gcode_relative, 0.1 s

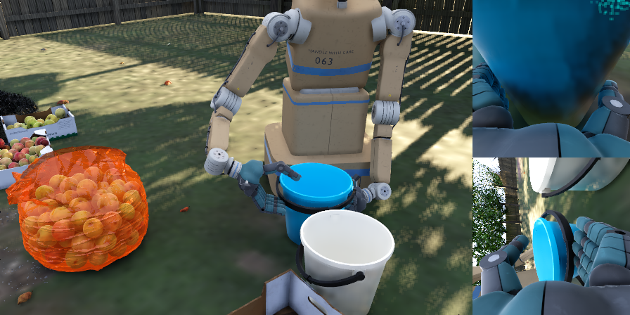R 566 -258 261, 18 91 -38, 4 -40 -92, 96, tips 0 -63 180, 43 59 184, 14 59 184, -14 59 184, -43 59 184. L 457 -79 99, 35 -94 -7, -94 -34 -2, 156, tips 0 114 168, 43 -112 171, 14 -112 171, -14 -112 171, -43 -112 171. Camera 1756 -476 984, -90 3 -44, 5 100 -2

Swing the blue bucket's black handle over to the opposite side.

T1 G91 G1 X-5.0 Y7.0 Z9.0 A-4.4 B-4.0 C5.9 S96.4
